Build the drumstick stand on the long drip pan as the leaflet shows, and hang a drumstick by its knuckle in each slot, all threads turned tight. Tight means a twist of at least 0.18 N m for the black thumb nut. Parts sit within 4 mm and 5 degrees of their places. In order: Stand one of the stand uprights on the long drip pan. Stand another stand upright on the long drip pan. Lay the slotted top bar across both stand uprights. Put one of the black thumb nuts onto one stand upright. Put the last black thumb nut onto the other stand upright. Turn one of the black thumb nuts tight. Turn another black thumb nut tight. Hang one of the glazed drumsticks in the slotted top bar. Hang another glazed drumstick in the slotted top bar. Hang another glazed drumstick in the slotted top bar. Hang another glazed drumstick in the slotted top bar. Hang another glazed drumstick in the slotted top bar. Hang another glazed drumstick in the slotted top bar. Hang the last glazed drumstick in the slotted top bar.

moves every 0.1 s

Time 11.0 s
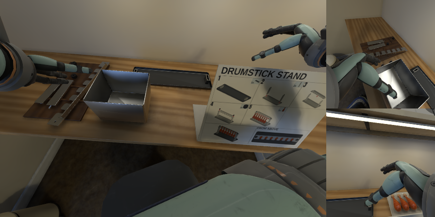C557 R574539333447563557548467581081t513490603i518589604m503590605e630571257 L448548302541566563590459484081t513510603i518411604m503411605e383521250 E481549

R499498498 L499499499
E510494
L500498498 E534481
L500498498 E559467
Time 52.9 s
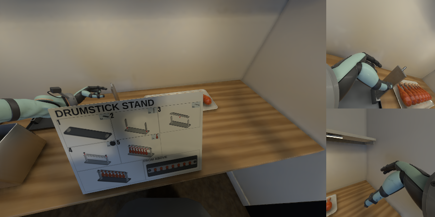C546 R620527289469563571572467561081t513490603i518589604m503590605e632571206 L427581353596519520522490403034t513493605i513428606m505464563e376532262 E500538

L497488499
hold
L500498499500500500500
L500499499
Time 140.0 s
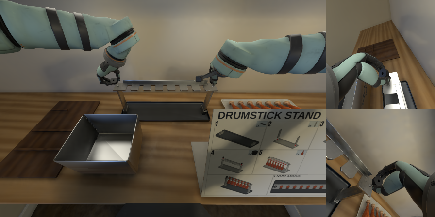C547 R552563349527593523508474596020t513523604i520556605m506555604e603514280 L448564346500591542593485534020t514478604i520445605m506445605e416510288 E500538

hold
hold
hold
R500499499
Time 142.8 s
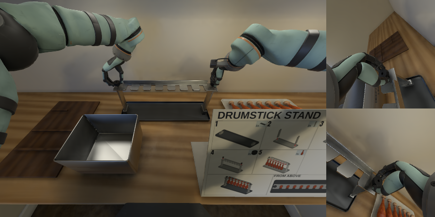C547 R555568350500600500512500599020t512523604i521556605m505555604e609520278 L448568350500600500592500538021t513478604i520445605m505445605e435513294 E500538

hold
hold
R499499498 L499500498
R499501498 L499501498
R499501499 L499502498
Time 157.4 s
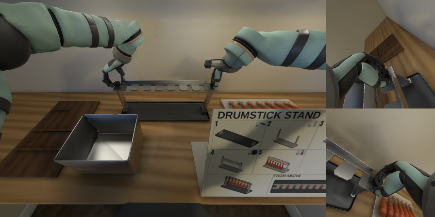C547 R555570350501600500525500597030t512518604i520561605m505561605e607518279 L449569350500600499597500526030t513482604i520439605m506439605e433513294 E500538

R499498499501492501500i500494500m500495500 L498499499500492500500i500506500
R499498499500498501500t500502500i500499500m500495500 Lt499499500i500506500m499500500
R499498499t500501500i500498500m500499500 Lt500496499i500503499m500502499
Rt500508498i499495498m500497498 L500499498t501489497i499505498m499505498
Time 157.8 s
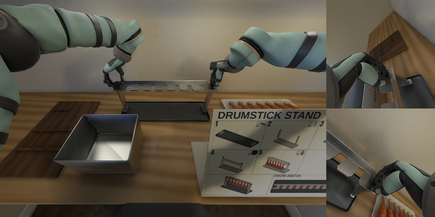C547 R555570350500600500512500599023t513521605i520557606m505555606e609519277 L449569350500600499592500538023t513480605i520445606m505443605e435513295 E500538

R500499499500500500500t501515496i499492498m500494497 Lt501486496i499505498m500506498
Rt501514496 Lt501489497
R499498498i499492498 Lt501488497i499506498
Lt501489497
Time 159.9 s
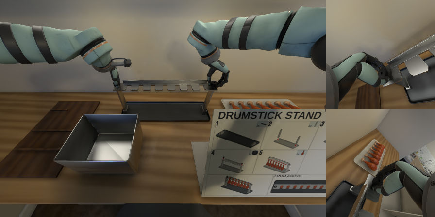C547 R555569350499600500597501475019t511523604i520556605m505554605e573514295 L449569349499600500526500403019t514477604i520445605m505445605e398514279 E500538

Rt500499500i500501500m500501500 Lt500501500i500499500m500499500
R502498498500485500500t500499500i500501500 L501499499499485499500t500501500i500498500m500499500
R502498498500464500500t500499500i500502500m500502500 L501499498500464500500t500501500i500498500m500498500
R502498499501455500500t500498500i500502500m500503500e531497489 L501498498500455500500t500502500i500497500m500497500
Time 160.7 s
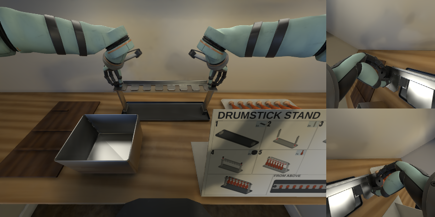C547 R554570351501600500581499559031t511517604i521561606m505560605e591513288 L448570350501600499590499457030t514482604i521440605m505439605e416510288 E500538

R500498498500454501500t501500500i499500500 L500498499500452501500t499500500
R501498498500454501500 L501498499500453501500
R501498499500457501500t501503500i500496499m500498500 L501499498500456501500t499497500i499503500m500503500
R501499499500471501500t500505500i500494499m500495500 L500499498501470501500t500495500i499506500m500505500
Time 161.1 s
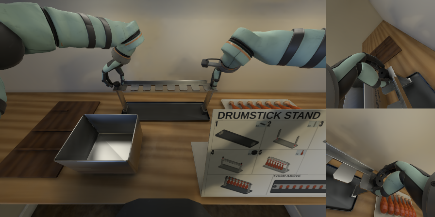C547 R554569350500600500525500597030t512518604i520561605m505560605e606517279 L448570350500600499597500526030t513482604i520439605m505439605e432513294 E500538

R500499499500486500500i500494500 L499499499501486501500
R498498499500495500500t500504500i500501500m500495500 Lt500496500i500506500m500505500
R498498499500502501500t500499500m500498500 L498499498500503500500t500501500i500501500m500503500
R499499498500520501500t501506499i499497499m500498499 L498499498500520500500t500495499i500503499m500503499
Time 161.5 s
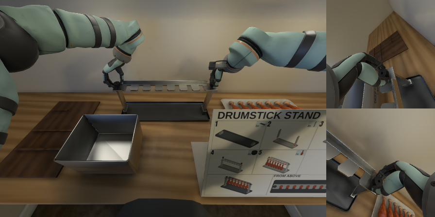C547 R554570350500600500514500599024t513521605i520559605m505556605e608518278 L448570350500600500593500536023t513479605i520444606m505444606e434513295 E500538

R500499498500538500500t501513497i499493499m500495498 L499499499500537500500t501488497i499505498m500504498e476494493
R499498499500545500500t502518495i499490498m500492497 L499499499500545500500t501481495i499508498m500507497
R497498499500547499500 L498499498500547499500t501481494i499508498m500507497
R498498499500548499500t503517495i499490498m499491497 L498498498500546499500i499509497m500509496
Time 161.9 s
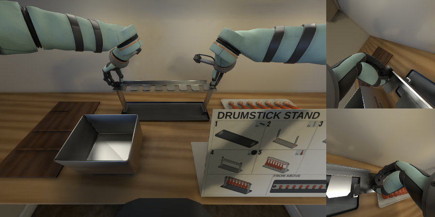C547 R555570350499600500569501573019t512524604i520557605m506554605e596514285 L448570350500600500597500474019t514477604i520445605m505445605e421510290 E500538

R499497499500548499500 L499498499499546500500t500482494i499510497
R500498499500547499500i498490497 L500498499499546500500
R500498499500547499500t503517494 L500498499500546499500m500509497
R499498498500548500500 L499498498500547499500
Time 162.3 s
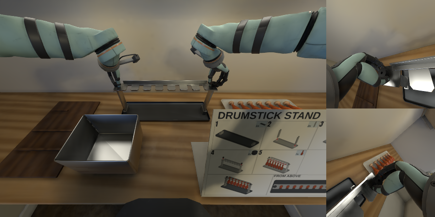C547 R555570350500600500600500509018t512524604i520556605m505553605e580512292 L449570350499600499557500418019t514477604i520445605m505445605e405511283 E500538

R499498498500544500500t503513496i499493498m500495498 L499498498500544499500t499486496i499507498m500507498
R500498499500529499500t501505499i500497499m500498499 L499498499500529499500t500495499i499502499m500502499
Rt500499500i500501500m500501500 Lt500501500i500499500m500500499
R502498498500486500500t500499500i500501500m500501500e510502498 L500498499500485500500t500501500i500499500m500499500
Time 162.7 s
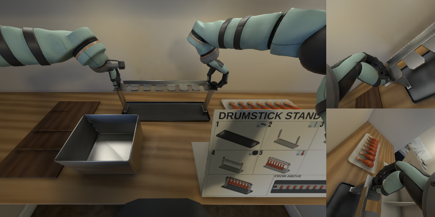C547 R555570350500600500594500465020t512523604i520557605m505554605e571514296 L449570350500600500516500401021t514478604i520444605m505444605e396515277 E500538

R502498498500464500500t500498500i500502500m500502500 L501498499500464500500t500502500i500498500m500498500
R502498498500455500500t500498500i500502500m500503500 L502498499500455500500t500502500i500498500m500498500
R501499499500453500500t500496500i500504500m500504500 L502499499500453500500t501503500i500496500m500496500
R500499499500453501500i500504500 L501499499500452501500
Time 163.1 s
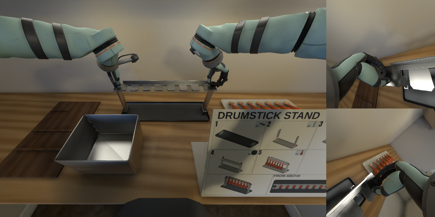C547 R554570351500600500598500518025t512520604i520559605m505557605e583512291 L448570350501600499563499422025t514480604i521442605m505442605e408510284 E500538

R500498499500454501500i500502500m500503500 L500499499500452501500t500502500m500498500
R501498499500454501500t500499500 L500498499501452501500t499501500e539505518
R500498498500454501500i500499500 L500498499501453501500
R500499498500454501500t501500500m501501500 L500499498500453501500i499500500
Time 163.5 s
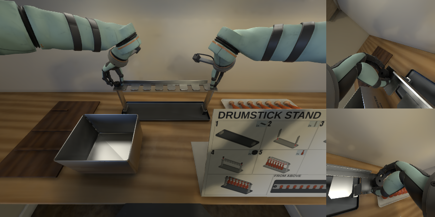C547 R554569350500600500555500583031t512518604i520562605m505560605e599514283 L448569350501600500600499492030t514482604i521439605m506439605e424511291 E500538

R500498499501457501500t501503500i500497500m501498500 L500498498500456501500t499497500i499503500m500503500
R501498499501471501500t501505500i500495500m501496500 L500498498500470501500t499495500i499505500m500505500
R501498499500486500500i500495500 L500499498500486500500
R499498499500495500500t500504500i500495500m500495500 L498500498500495500500t500495500i500505500m500505500
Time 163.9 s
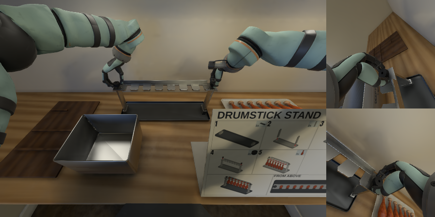C547 R554569350500600500513500599024t513521604i520558605m506558605e608518277 L448569350500600499593500537024t513479605i520443605m506443605e433513295 E500538

R498499499500502501500t500499500i500499500m499500500 L498499499500502500500t500499500i500501500m500501500
R499499498500520501500t500507498i499497499m500498499 L498499499500520500500t501492498i500503499m500503499
R499499499499537500500t501514496i499494498m500495498 L499499499500538500500t501485495i499506498m499506497
R498498499500545500500t502519494i499491497m500492497 L499499498500545500500t501481494i499508498m499508497e468494490
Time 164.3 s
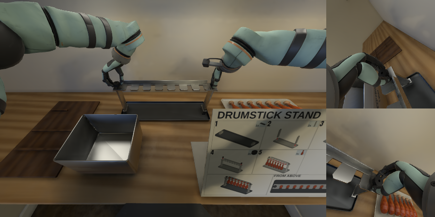C547 R554570350499600500532500595022t512522604i520557605m505556605e603516281 L448569350500600499598501518021t514478604i520444605m506444605e429511293 E500538

R498498499500547499500t503516495 L498499498500546499500i499508498m500508497
R499498499500548499500t503516495i498490497m499492497 L498498499500546499500i499509498m500509497
R499497499500548499500t504516495i498491498 L499498499500547499500
R499497499500548499500t504517495 L499499499500547500500
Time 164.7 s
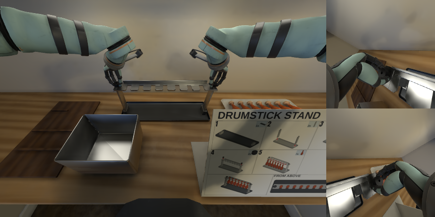C547 R555570350499600500590501544019t512524604i520556605m505555604e588513289 L448570350500600499581500442019t514477604i520445605m505444605e413510287 E500538

R499498498500547499500 L499499498500546500500
R500498498500547499500 L499499498500546499500
R500498499500544499500t502513496i499493498m500495498 L499499499500544499500t499487496i499506498m500507498
R500498499500529500500t501504499i500497499m500498499 L499498499500530499500t500495499i500502499m500502499
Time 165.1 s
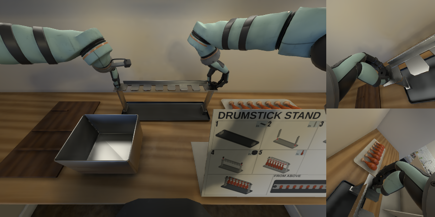C547 R555570350500600500597500475019t512524604i520556605m505555604e573514295 L449570350499600500525500403019t514477604i520445605m505445605e398514279 E500538

R500498498500513500500t500499500i500501500m500501500 L499498499500514499500t500501500i500499500m500499500
R502498498500505500500t500499500i500501500m500501500 Lt500501500i500499500
Rt500498500i500502500m500502500 L501499498500501500500t499502500i500498500m500498500
Rt500498500i500503500m500502500 Lt499502500i500498500m500497500
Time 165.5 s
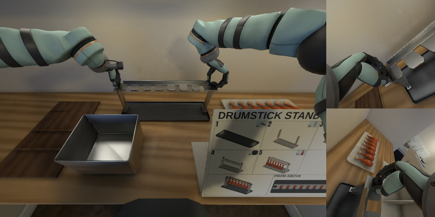C547 R555570350499600500593501462023t512521604i520558605m505556605e570515296 L448570350500600500513500401023t515479604i520443605m505443605e395516277 E500538

Rt500497500i500503500m500503500 Lt499503500i500496500m500496500
Li500497500
Rm500502500
Rt501499500m500502500 L502498499t499501500i500499500
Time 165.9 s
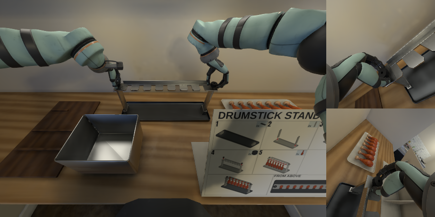C547 R555570350499600500593500463028t512519604i520561605m505559605e570515296 L448570350500600500513500401029t514481604i520440605m505439605e395516277 E500538

R502499499t501499500e501506502 L502498500
hold
hold
R501499498 L501498498
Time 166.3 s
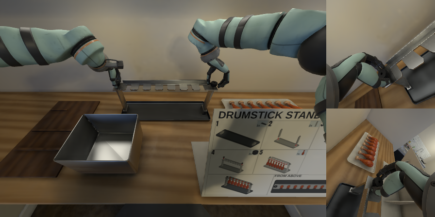C547 R555569350499600500593500463030t513518604i520561605m505561605e571515296 L449569350500600500513500401030t513482604i520439605m505439605e395515277 E500538

hold
R501498498500491500500 L500498499500491500500
R501498499501473500500 L500499499499472500500
R501499499501459500500 L502499499500459500500
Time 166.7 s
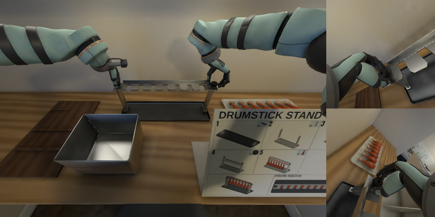C547 R555569350500600500598500481030t513518604i520561605m505561605e575514295 L449570350500600499531499405030t513482604i520439605m505439605e399514279 E500538

R502499498500454500500 L503497499501454501500
R502498498500453500500 L502497499500453501500
R501498499500454500500 L501498499500453501500
R500498499500454501500e537509485 L500499499500453501500
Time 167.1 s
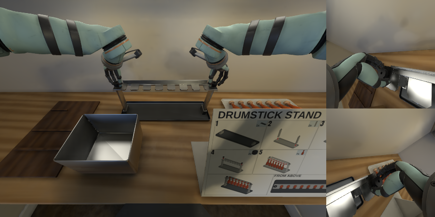C547 R555569350500600500587500550030t513518604i520561605m505561605e589512288 L449569350501600499585499448030t513482604i520439605m505439605e414510287 E500538

R499499499500454501500 L500498499500453501500
R500499499500454501500 L500498499500453501500
R501498499500454501500 L500499498500453501500
R501498498500462500500t500504501i500495500m500496501 L500499498501461501500t500495500i500505500m500505500
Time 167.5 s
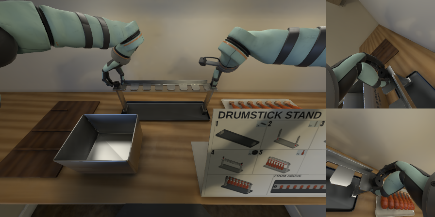C547 R555569350500600500533500594030t513518604i520561605m505561605e605517280 L449569350500600499598500517030t513482604i520439605m505439605e430512293 E500538

R500499498501478500500 L500498499501478501500
R499498499500490501500t500504500i500495500m500496500 L499499498500491500500i500505500m500505500
Rt500506500i499500500m501494500 L498499498500497500500t500496500i500505500m501500500
R499498499500509501500t500501500 L498499499500508500500t500497499i500501499m500502499
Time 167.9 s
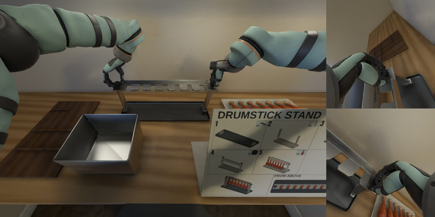C547 R555569350500600500511500599023t513521605i520557606m505556605e609519277 L449569350500600500592500538023t513479605i520444606m505443606e435513295 E500538

R500499499500528500500i500498500m500499500 L498499499500528500500t500490497i499504499m500505498
R499499499500542500500t501507498i500494499m499497498 L499499498500542500500t501484495i499507498m500509497e472493492
R498498499500547500500t501515495i499491498m499495497 L498499498500546500500t501484495i499508498m500509497
R498498499500547499500t503520493i498490497m500493496 L498499499500547499500t500484495i499508498m500509497
